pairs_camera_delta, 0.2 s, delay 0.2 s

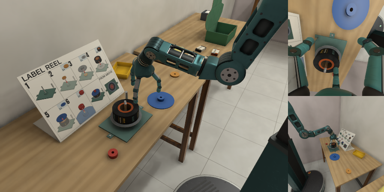R -7 -24 936, -1 78 63, 61 50 -61, 128, tips 0 -73 153, 62 36 153, -63 36 153. Base. Camera 687, 1 -79 -62

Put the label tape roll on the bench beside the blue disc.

position x=-63 y=+22 z=-54 rotation rx=-0.4 ry=-4.0 rz=-3.2 grip=+6 thumb thumb_x=+0 thumb_y=-2 thumb_z=+0 index index_x=+3 index_y=+1 index_z=+0 middle middle_x=-3 middle_y=+2 middle_z=+0 | base forward=+0 left=+0 turn_left=+0.0
